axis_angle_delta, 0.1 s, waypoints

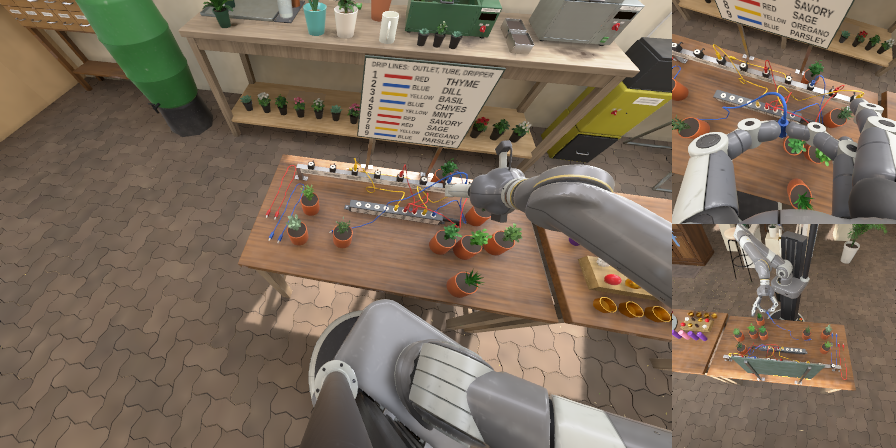R 513 125 373, 56 38 -74, 61 -79 6, 6, tips 0 -16 158, 30 95 176, 0 13 161, -30 94 176. Base. Head 35 61. Camera -6 194 858, 40 28 -87, 57 -82 0

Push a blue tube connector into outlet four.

position: 1.2 -4.3 0.0; rotation: -0.01 0.03 1.00 3.6; gripper: 0.0; thumb: 0.0 1.6 -1.1; index: 0.0 0.0 0.0; middle: 0.0 -2.6 -1.8
base: 0.0 0.0 0.0
